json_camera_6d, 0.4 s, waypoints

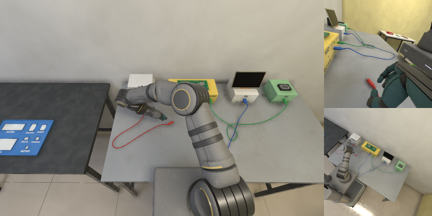R -5 38 771, 32 20 92, 79 48 -38, 9, tips 15 24 91, 15 55 92, 5 36 62. Base. Head 0 54. Camera 708, 0 -59 -81
{"arm": {"position": [-0.005, 0.038, 0.771], "rotation": [0.523, -0.853, 0.006, 0.789, 0.481, -0.382], "gripper": 0.009, "thumb": [0.015, 0.024, 0.091], "index": [0.015, 0.055, 0.092], "middle": [0.005, 0.036, 0.062]}, "base": [0.000, 0.000, 0.000], "head": [0.000, 0.943]}

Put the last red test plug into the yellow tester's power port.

{"arm": {"position": [0.016, 0.080, 0.780], "rotation": [0.718, -0.666, -0.202, 0.503, 0.697, -0.511], "gripper": 0.011, "thumb": [0.015, 0.023, 0.090], "index": [0.014, 0.055, 0.092], "middle": [0.005, 0.036, 0.062]}, "base": [0.000, 0.000, 0.000], "head": [0.000, 0.943]}
